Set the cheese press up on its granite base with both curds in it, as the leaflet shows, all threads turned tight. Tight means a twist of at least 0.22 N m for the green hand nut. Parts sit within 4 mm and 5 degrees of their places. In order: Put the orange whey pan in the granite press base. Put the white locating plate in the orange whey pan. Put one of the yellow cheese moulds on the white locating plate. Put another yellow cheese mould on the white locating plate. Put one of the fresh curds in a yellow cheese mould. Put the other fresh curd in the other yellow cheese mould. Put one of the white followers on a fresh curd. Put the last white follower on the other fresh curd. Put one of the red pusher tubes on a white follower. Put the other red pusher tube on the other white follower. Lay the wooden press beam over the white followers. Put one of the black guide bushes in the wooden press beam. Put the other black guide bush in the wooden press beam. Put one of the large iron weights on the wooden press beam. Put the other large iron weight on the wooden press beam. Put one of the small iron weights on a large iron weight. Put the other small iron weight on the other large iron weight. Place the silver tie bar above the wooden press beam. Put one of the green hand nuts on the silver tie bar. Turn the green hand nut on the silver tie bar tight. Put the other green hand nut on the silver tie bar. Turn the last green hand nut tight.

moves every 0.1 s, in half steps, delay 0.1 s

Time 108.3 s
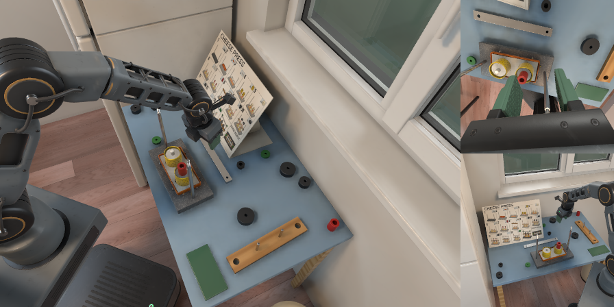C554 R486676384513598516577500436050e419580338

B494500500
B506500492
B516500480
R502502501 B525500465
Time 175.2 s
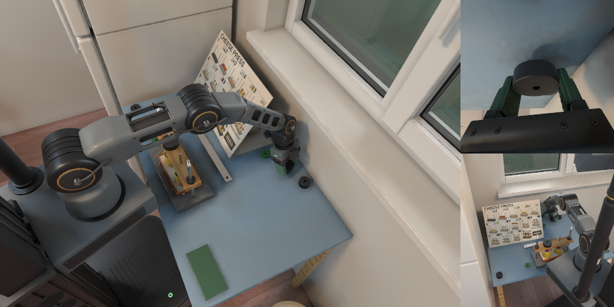C554 R555730398524594476572500569055e481633379

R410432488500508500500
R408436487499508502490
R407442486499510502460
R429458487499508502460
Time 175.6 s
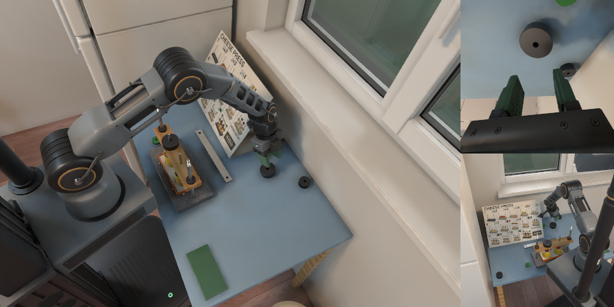C554 R537715396523594475575499566045e472608379

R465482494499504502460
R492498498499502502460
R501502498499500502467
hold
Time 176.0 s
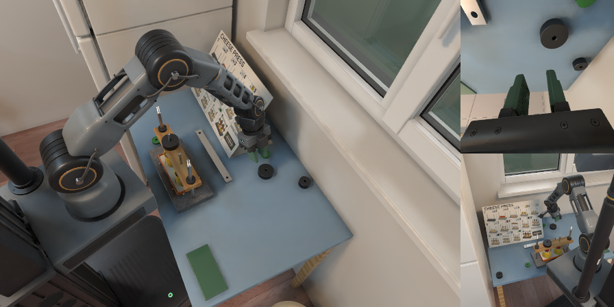C554 R527709394522594474578499563024e466600378

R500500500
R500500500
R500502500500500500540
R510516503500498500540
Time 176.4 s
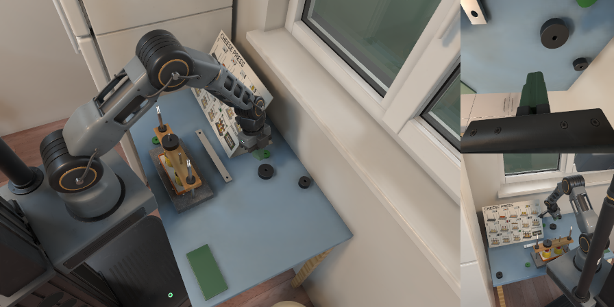C554 R527709394522594474577500563000e466600378

R522536506500496500540
R539560508500492500540
R550576510500490500540
R543570509500490500540
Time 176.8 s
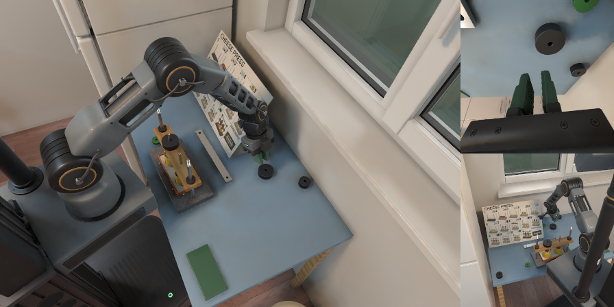C554 R532717395523594474575500566020e471607379

R532554504500492500540
R520530502501496498540
hold
hold
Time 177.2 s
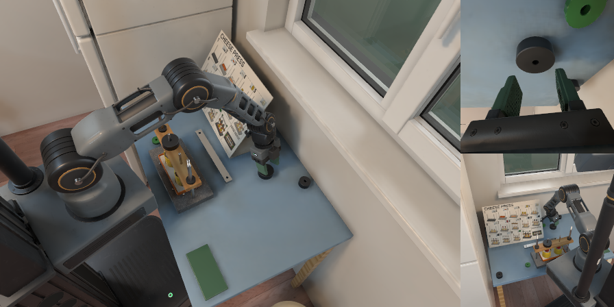C554 R539729396524594475572500569056e476619380

R498498499500500500500
R500500500
R500510500
R500524500
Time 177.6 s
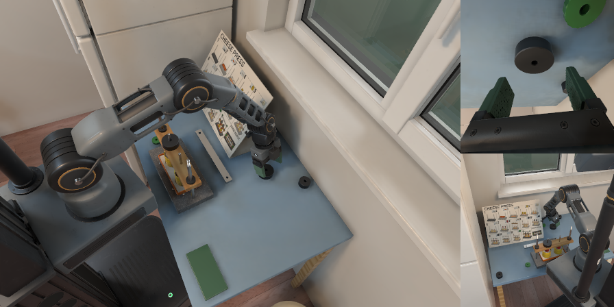C554 R539729396524594476572500570078e476619380

R500534500
R500536500
R500532500
R500524500
